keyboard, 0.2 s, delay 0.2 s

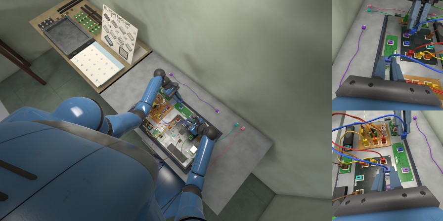R 81 1041 367, -46 70 55, 71 -9 70, 17. L 33 1041 521, 55 69 -46, -70 9 -70, 17. Base. Camera 1155, -5 92 39, 100 6 0

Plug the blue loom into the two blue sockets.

R> f1 j1 x17 L> f1 j1 x17
